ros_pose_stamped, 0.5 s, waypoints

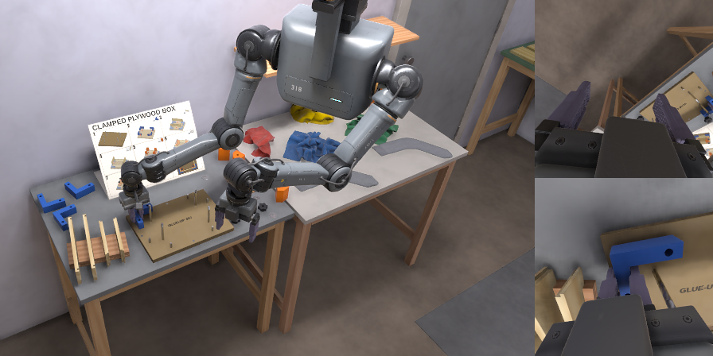R 381 -526 49, 0 1 -100, -84 54 0, 20. L 532 -54 352, 1 0 -100, 0 -100 0, 94. Base. Camera 1474 366 1420, -72 -26 -64, -41 91 8
right_pose: {position: {x: 0.3810, y: -0.5258, z: 0.0490}, orientation: {x: -0.482, y: 0.876, z: 0.002, w: 0.002}}
right_gripper: {position: 0.0195}
left_pose: {position: {x: 0.5321, y: -0.0535, z: 0.3523}, orientation: {x: 1.000, y: 0.000, z: 0.003, w: 0.002}}
left_gripper: {position: 0.0940}
base: {forward: 0.0000, left: 0.0000, turn_left: 0.000}

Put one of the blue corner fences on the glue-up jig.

right_pose: {position: {x: 0.3817, y: -0.5265, z: 0.0413}, orientation: {x: -0.481, y: 0.877, z: -0.002, w: 0.003}}
right_gripper: {position: 0.0315}
left_pose: {position: {x: 0.5323, y: -0.0537, z: 0.3524}, orientation: {x: 1.000, y: 0.000, z: 0.003, w: 0.002}}
